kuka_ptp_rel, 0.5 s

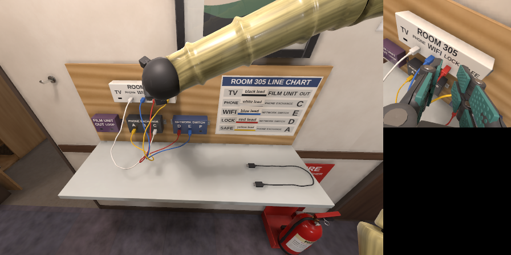R joints 146 27 61 129 62 59 103, 659 54 356, 86 20 -47, 23 -97 1, 27. Torso joints 558. Head -7 36. Camera 137 -11 573, 80 -10 -59, -13 -99 0

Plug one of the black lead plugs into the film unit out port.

PTP_REL {A1 -1.31, A2 14.66, A3 -6.70, A4 5.97, A5 -4.06, A6 -17.87, A7 -22.82}
